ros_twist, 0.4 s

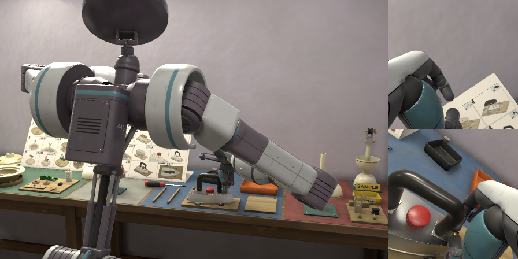R 639 -158 60, -1 -2 -100, 100 8 -1, 1, tips 24 43 133, 28 74 136, 9 54 83. L 849 246 344, 37 2 -93, -93 -4 -37, 5, tips 25 -40 134, 26 -77 136, 9 -54 92. Base. Camera -988 -625 677, 92 35 -20, 36 -93 0

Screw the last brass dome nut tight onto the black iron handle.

right_twist: {linear: {x: 0.005, y: 0.003, z: -0.001}, angular: {x: 0.02, y: 0.00, z: 1.34}}
right_gripper: {position: 0.000}
right_thumb: {thumb_x: 0.000, thumb_y: 0.013, thumb_z: 0.000}
right_index: {index_x: 0.000, index_y: -0.013, index_z: -0.004}
right_middle: {middle_x: 0.000, middle_y: 0.000, middle_z: 0.025}
left_twist: {linear: {x: 0.000, y: 0.000, z: 0.000}, angular: {x: 0.00, y: 0.00, z: 0.00}}
left_gripper: {position: 0.005}
left_thumb: {thumb_x: 0.000, thumb_y: 0.000, thumb_z: 0.000}
left_index: {index_x: 0.000, index_y: 0.000, index_z: 0.000}
left_middle: {middle_x: 0.000, middle_y: 0.000, middle_z: 0.000}
cmd_vel: {linear: {x: 0.000, y: 0.000}, angular: {z: 0.000}}
